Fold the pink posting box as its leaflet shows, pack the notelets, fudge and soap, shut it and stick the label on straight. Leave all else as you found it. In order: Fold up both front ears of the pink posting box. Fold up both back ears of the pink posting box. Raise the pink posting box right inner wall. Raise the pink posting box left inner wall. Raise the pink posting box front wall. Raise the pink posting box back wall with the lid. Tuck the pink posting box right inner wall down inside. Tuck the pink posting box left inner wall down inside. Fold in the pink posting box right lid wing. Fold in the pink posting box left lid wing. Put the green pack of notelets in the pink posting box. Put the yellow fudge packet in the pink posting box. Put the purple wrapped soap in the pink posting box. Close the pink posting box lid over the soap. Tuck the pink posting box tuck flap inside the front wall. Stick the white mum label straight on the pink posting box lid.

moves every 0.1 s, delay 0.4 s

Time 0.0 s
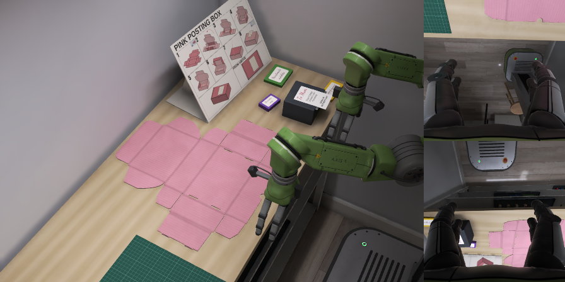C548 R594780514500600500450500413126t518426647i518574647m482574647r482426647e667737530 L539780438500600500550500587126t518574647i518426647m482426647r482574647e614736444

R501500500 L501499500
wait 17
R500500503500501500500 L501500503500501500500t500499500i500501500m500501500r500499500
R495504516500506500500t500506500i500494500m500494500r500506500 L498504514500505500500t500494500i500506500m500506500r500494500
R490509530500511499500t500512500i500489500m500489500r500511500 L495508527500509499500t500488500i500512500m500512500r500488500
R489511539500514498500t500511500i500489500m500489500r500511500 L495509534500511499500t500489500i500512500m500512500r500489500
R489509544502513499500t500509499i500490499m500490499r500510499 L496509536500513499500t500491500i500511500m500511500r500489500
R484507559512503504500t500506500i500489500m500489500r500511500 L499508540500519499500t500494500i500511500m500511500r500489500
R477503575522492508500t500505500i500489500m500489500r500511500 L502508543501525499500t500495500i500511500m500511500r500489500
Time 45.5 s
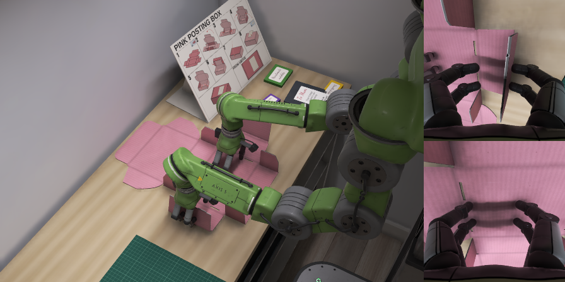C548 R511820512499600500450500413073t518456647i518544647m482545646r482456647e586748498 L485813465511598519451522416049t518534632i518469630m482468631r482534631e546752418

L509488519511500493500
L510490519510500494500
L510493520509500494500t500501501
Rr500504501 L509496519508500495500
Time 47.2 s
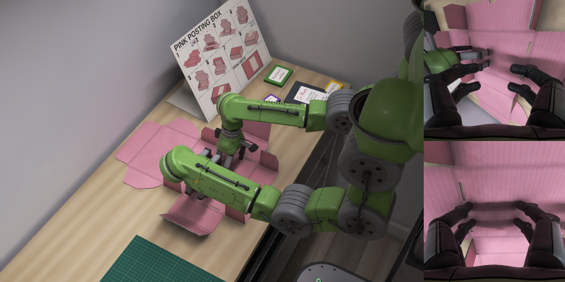C548 R510820512499600500450500413073t518456647i518545646m482545646r482456646e586748498 L495799482529582550459558429047t518532630i518469630m482468631r482532631e545749418

L489500484493500504500
L478500467486500508500
Ri500501502 L473501458482500510500
L473503457482500510500
L473506457483500510500
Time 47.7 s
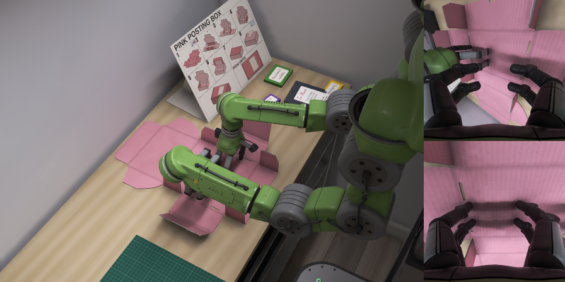C548 R510820512499600500450500413073t518456647i518545646m482545646r482456646e586748498 L494799482529582549459557429047t518532630i518469630m482468631r482532631e545749418

L474511458484500509500
L479522467487500507500
L486531479491500505500
L494536493495500503500
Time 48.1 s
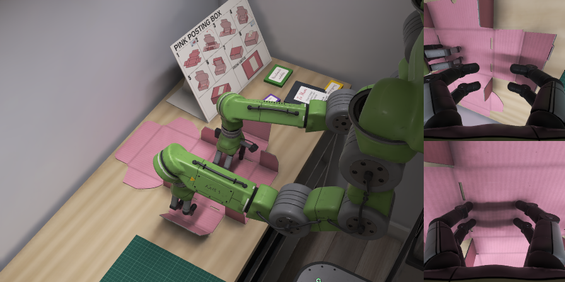C548 R510820512499600500450499413073t518456647i518544646m482545646r482455646e586748498 L483800464516595528452532418047t518532630i518469630m482468631r482532631e544748417

L501535505
L509526516
L513515524
L514508526
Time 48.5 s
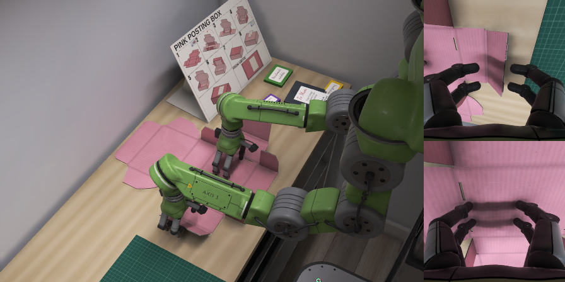C548 R510820512499600500450499413073t518456647i518544646m482545646r482455646e586748498 L476810451508599514450516415047t518532630i518469630m482468631r482532631e542750416

L513504524
L509494518503500498500
Rr500505501 L505484513506500496500
Ri500502502 L504479511508500495500t500499500
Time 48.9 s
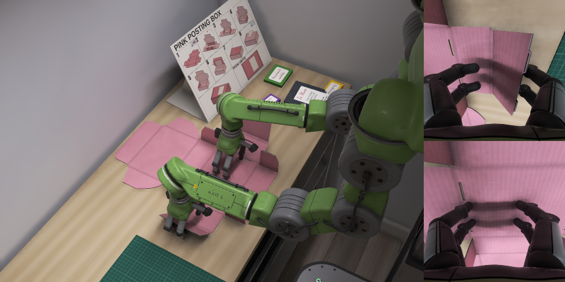C548 R510820512499600500450499413073t518456647i518544646m482545646r482455646e586748498 L480819458507599512450514415047t518532630i518469630m482468631r482532631e544753418

L505479511509500494500r500498500
L506480513510500494500t500498500
Rr500506502 L507482514510500493500
L508484516510500493500
